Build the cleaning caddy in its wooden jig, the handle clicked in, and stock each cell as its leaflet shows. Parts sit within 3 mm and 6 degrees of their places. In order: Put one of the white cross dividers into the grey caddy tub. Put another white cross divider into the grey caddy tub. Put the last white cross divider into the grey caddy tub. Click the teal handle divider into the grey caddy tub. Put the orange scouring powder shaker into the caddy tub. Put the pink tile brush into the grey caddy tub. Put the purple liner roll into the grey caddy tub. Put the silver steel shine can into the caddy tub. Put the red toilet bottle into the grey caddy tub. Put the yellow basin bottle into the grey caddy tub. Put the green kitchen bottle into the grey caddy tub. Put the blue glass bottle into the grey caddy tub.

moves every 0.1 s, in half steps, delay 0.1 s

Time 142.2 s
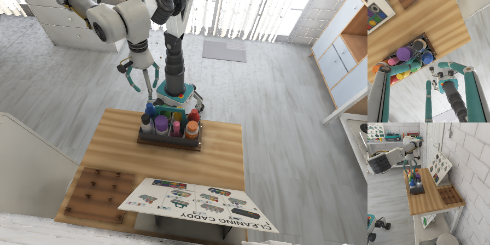C558 R469632378499600501463498593077t500455699i538522700m462522700e402566436

R508458565
R506480545
hold
hold
hold
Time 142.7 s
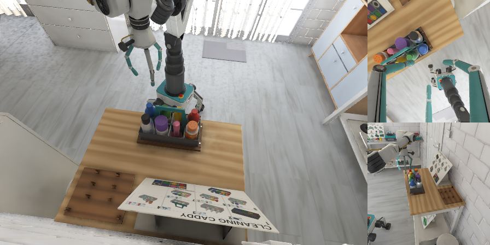C558 R470627386499600501463498593090t500449699i544525700m456526700e401564440

hold
hold
hold
hold
hold
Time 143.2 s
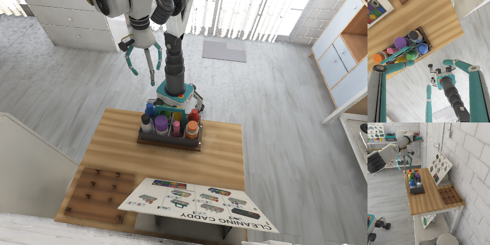C558 R470627386499600502463498593090t500449699i544525700m456526700e401564440

hold
hold
